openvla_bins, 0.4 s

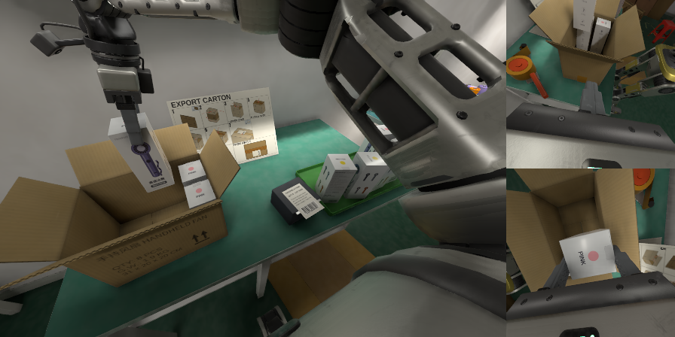R -246 -84 355, -19 77 62, -45 -62 64, 73. L -522 112 238, 72 14 68, 48 61 -63, 0. Base. Head -26 44. Camera 521, 0 -72 -70

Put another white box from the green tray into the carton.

131 172 173 128 128 128 166 128 128 128 128 128 128 0 128 128 128 128 128
